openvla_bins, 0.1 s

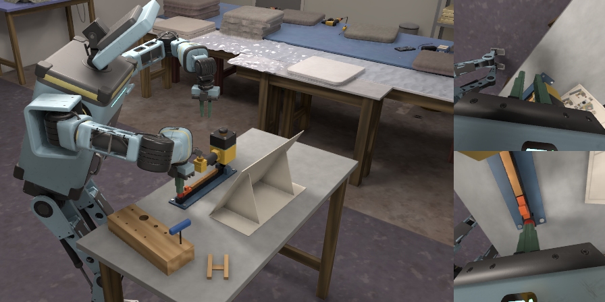R -175 144 1761, -2 88 48, 78 32 -55, 0. L -89 -157 2011, -1 87 49, 98 10 -15, 20. Base. Camera 1042, 2 -88 -48

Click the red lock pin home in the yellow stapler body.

128 131 130 128 128 128 1 128 128 128 128 128 128 46 128 128 128
